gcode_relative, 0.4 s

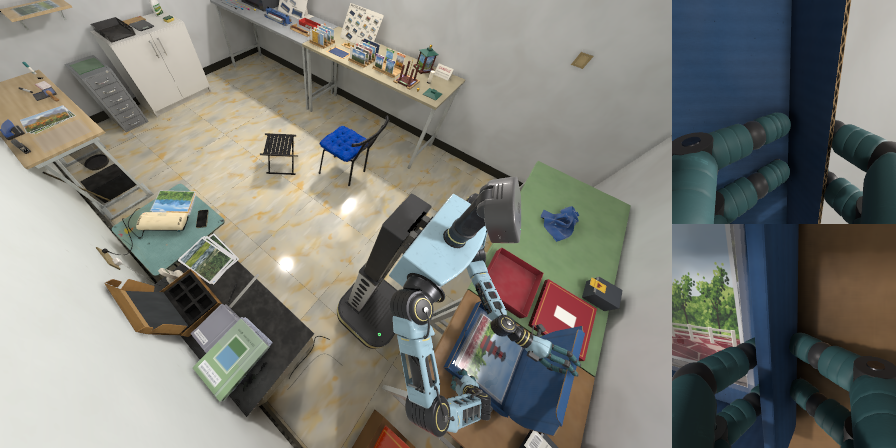R 453 -158 24, -1 37 -93, 2 -93 -37, 6, tips 18 -11 131, 19 11 130, -19 11 130, -19 -10 131. L 621 47 299, 99 3 14, -14 0 99, 6, tips 19 18 129, 19 -4 124, -19 -4 124, -19 18 129. Base. Camera -18 -513 1224, -31 41 -86, 75 66 4

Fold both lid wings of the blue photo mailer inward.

T1 G91 G1 X0.3 Y0.2 Z-0.1 A0.0 B0.0 C0.0 S0.0
T1 M100 (middle) 0.0 1.0 0.3
T1 M100 (ring) 0.0 0.6 -1.2
T2 G91 G1 X-4.1 Y0.5 Z-17.7 A-0.1 B-9.5 C-0.4 S26.8
T2 M100 (thumb) 0.0 5.4 2.3
T2 M100 (index) 0.0 -9.9 2.8
T2 M100 (middle) 0.0 -9.6 2.8
T2 M100 (ring) 0.0 10.4 2.1
